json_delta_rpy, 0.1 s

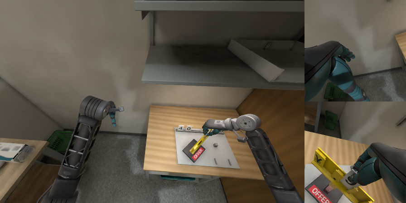R 423 -430 268, -3 1 -100, 79 62 -2, 0, tips 15 41 125, 20 55 125, 3 51 125, -13 48 122. L 619 89 391, 0 0 -100, -100 0 0, 96, tips 15 12 123, 21 -106 124, 4 -106 125, -13 -107 122. Base. Camera 237 -22 858, 67 -19 -72, -28 -96 0

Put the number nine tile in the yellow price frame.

{"right": {"position": {"x": 0.2, "y": 0.3, "z": -4.5}, "rotation": {"roll": -0.2, "pitch": 0.0, "yaw": 0.0}, "thumb": {"thumb_x": -0.2, "thumb_y": -2.2, "thumb_z": 1.1}, "index": {"index_x": -0.3, "index_y": 1.4, "index_z": 1.2}}}
